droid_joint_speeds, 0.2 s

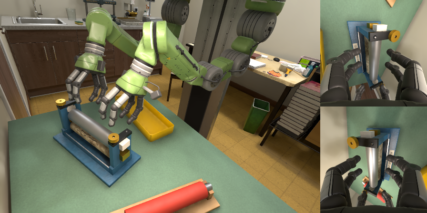R joints -1 12 65 45 147 119 -39, 676 -153 1019, 43 14 -89, -90 0 -44, 60, tips 18 -38 147, 18 38 146, -18 38 146, -18 -38 146. L joints -18 26 40 60 137 123 -26, 677 2 1019, 43 -14 -89, 90 0 44, 60, tips 18 38 147, 18 -38 147, -18 -38 147, -18 38 147. Torso joints 689. Base. Camera 955 312 1336, -72 -43 -54, -57 81 11

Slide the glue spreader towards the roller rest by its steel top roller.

[-0.04, 0.13, -0.28, -0.04, 0.10, -0.31, 0.20, 0.52, 0.000, 0.000, 0.000, 0.000, 0.000, 0.000, 0.000, 0.000, 0.000, 0.000, 0.000, 0.000, 0.02, 0.15, -0.28, -0.10, 0.21, -0.35, 0.19, 0.52, 0.000, 0.000, 0.000, 0.000, 0.000, 0.000, 0.000, 0.000, 0.000, 0.000, 0.000, 0.000, 0.000, 0.000, 0.000, 0.00]
